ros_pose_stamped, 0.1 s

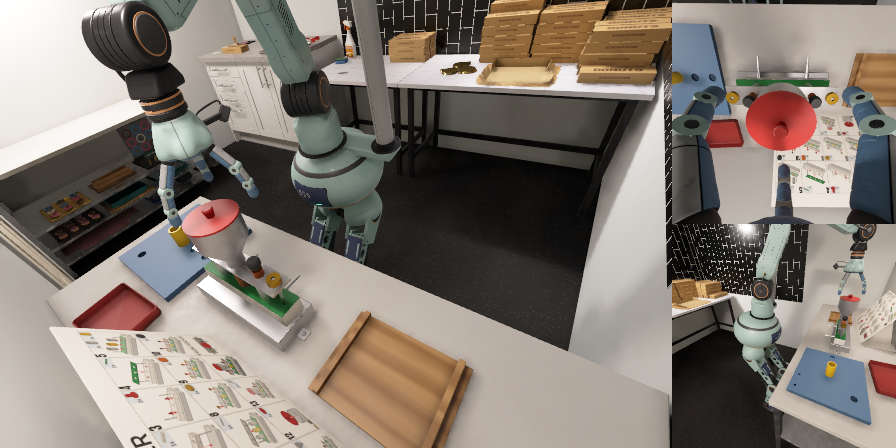R 429 157 1114, 0 0 -100, 49 87 0, 141, tips 0 -79 147, 68 39 147, -68 39 147. Base. Camera 633 653 1397, -54 -53 -65, -58 79 -17
pose: {position: {x: 0.4291, y: 0.1568, z: 1.1135}, orientation: {x: -0.252, y: -0.968, z: 0.002, w: 0.001}}
gripper: {position: 0.1412}
thumb: {thumb_x: 0.0000, thumb_y: -0.0790, thumb_z: 0.1469}
index: {index_x: 0.0680, index_y: 0.0391, index_z: 0.1471}
middle: {middle_x: -0.0679, middle_y: 0.0391, middle_z: 0.1471}
base: {forward: 0.0000, left: 0.0000, turn_left: 0.000}

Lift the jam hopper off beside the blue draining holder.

pose: {position: {x: 0.4441, y: 0.1541, z: 1.0866}, orientation: {x: -0.251, y: -0.968, z: 0.002, w: 0.002}}
gripper: {position: 0.1181}
thumb: {thumb_x: 0.0000, thumb_y: -0.0708, thumb_z: 0.1492}
index: {index_x: 0.0587, index_y: 0.0338, index_z: 0.1490}
middle: {middle_x: -0.0587, middle_y: 0.0338, middle_z: 0.1491}
